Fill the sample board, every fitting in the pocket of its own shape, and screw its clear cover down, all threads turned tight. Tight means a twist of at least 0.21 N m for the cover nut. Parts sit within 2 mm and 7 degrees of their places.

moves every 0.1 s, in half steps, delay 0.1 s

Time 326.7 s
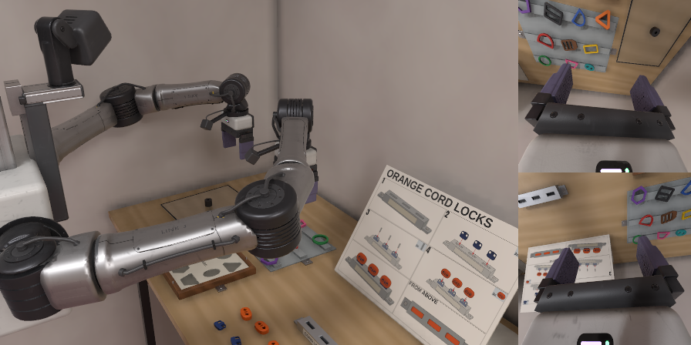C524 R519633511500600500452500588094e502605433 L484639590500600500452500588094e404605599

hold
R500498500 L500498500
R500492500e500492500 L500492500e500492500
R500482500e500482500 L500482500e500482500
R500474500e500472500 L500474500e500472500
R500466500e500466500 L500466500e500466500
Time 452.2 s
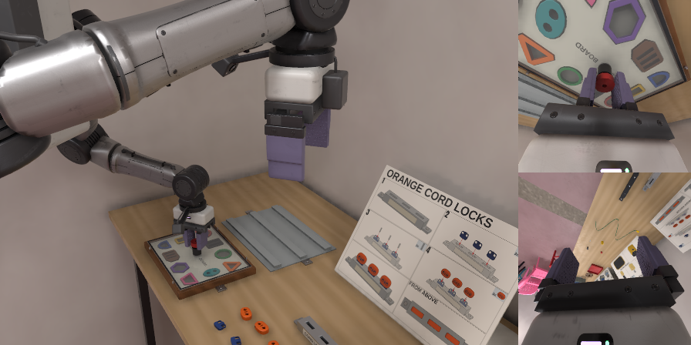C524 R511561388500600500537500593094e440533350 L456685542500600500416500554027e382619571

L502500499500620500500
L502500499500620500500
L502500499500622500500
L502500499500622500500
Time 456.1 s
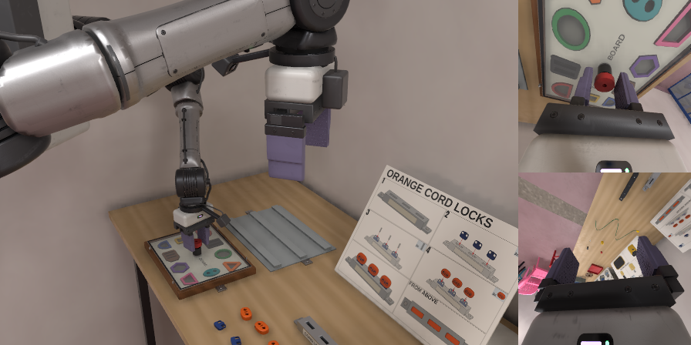C524 R511560387500600500537500593094e440533350 L456685542500600500435500424037e447582600

L500500500500380500500
L500500500500380500500
L499500498500382500500
L500500500500380500500
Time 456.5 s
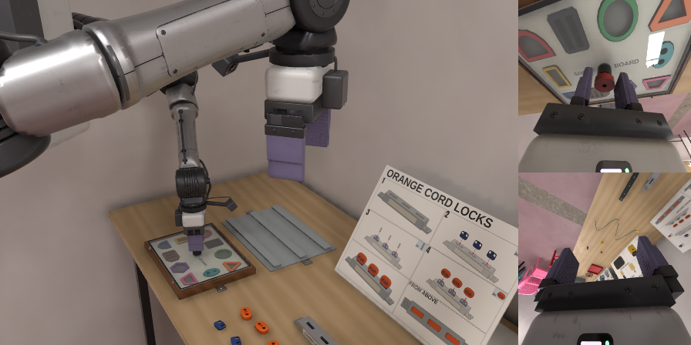C524 R511561387500600500537500593094e440533350 L456686542500600500518500402037e443583601

L500500500500380500500
L500500500500380500500
L500500500500382500500e460518502
L500500500500382500500
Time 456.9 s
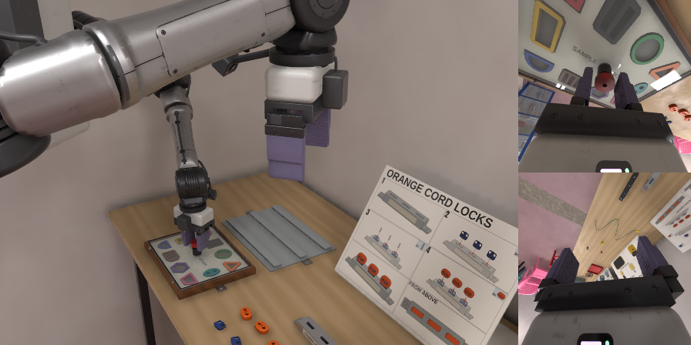C524 R511561387500600500537500593094e440533350 L456686542500600500588500452037e437586601

L500502500500380500500
L502500499500380500500
L500500500500382500500
L499500498500382500500e427538488
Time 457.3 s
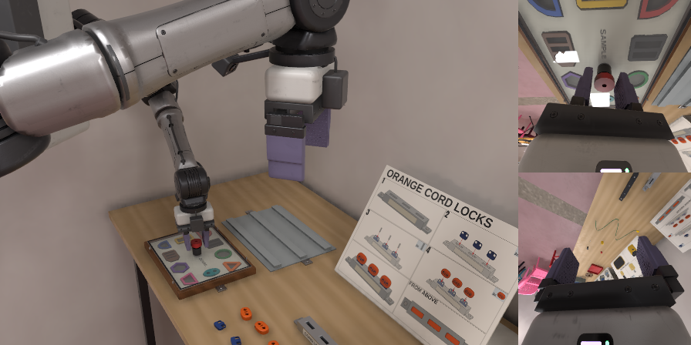C524 R511561387500600500537500593094e440533350 L456686542500600500592500538037e427591601

L499500498500380500500
L499500498500380500500
L501502502500382500500
L501502502500382500500
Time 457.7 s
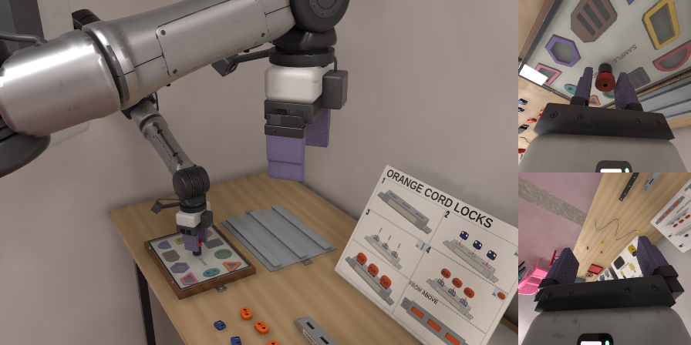C524 R511561387500600500537500593094e440533350 L456685542500600500528500596037e410599597

L500500500500382500500
L499500498502382499500
L499500498502382499500
L502500499500382500500
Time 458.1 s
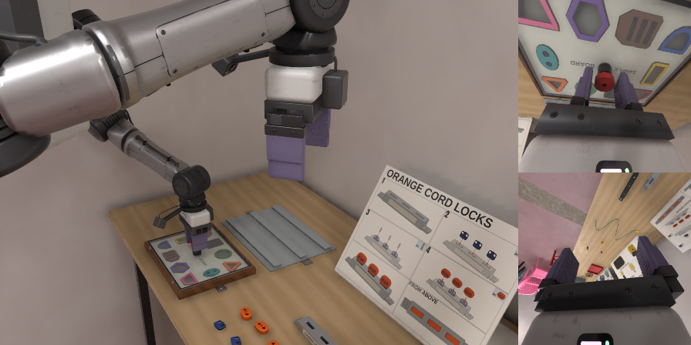C524 R511561387500600500537500593094e440533350 L456686543500600500444500583037e392611584

L502500499500380500497
L502502499502382499500
L499502498502394499500
L500500500500414500500e481530418
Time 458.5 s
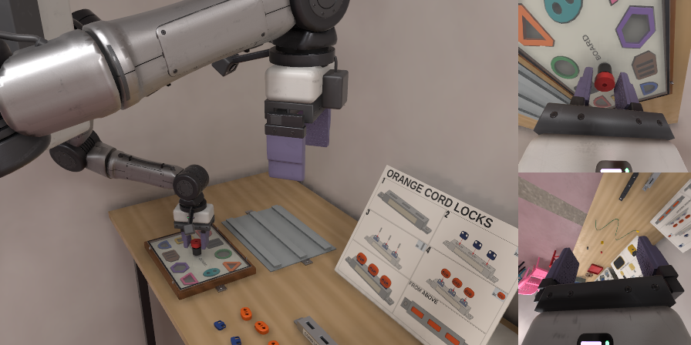C524 R511561387500600500537500593094e440533350 L456686543500600500400500508037e378623562

L503500500500444500481
L503500500502476499500
hold
hold
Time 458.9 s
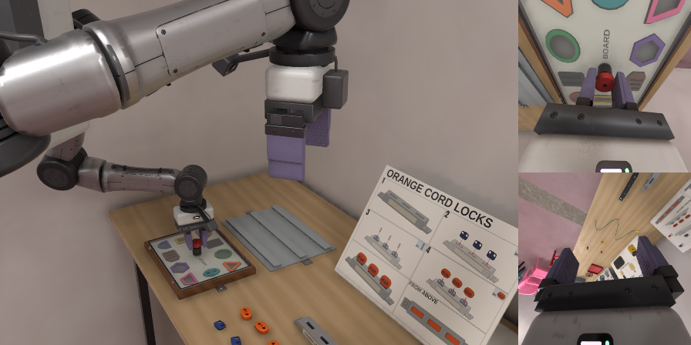C524 R511560387500600500537500593094e440533350 L456686542500600500407500464027e375628549

hold
hold
L502500499500522500500
L502500499500548500500
L502500499500578500500
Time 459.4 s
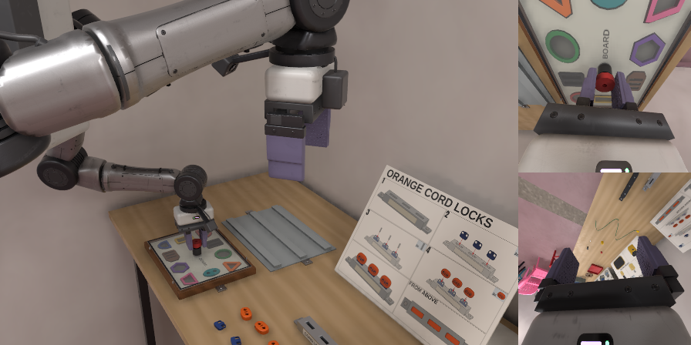C524 R511561387500600500537500593094e440533350 L456686543500600500405500469027e376627551

L502500499500602500500e531458603
L502500499500614500500
L502500499500616500500
L502500499500616500500e564446597
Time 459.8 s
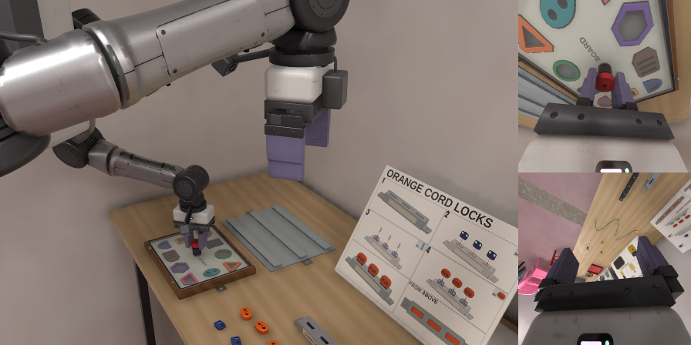C524 R511561388500600500537500593094e440533350 L456686543500600500408500538027e382619570

L500500497500616500500
L500500497500616500500
L499500498500616500500
L499500498500616500500
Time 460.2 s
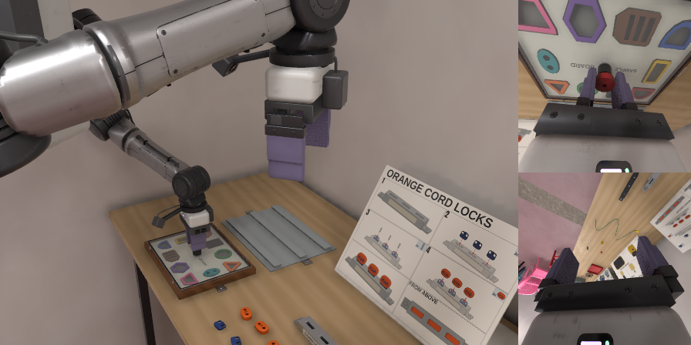C524 R511561388500600500537500593094e440533350 L456686542500600500469500595027e397608589

L499500498500614500500
L499500498500616500500
L499500498500616500500
L500500500500616500500
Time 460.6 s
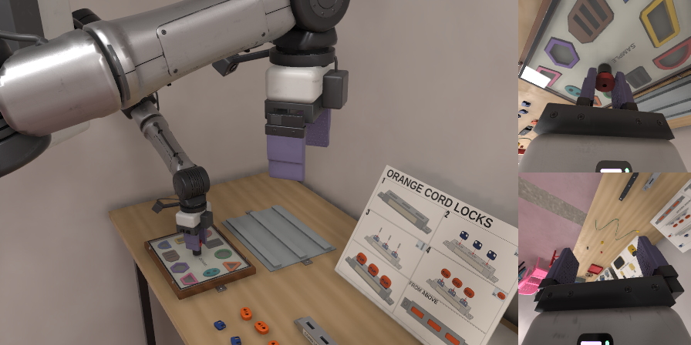C524 R511561388500600500537500593094e440533350 L456686542500600500552500585027e415597599

L500500500500614500500
L500500500500614500500
L500500500500616500500
L500500500500618500500
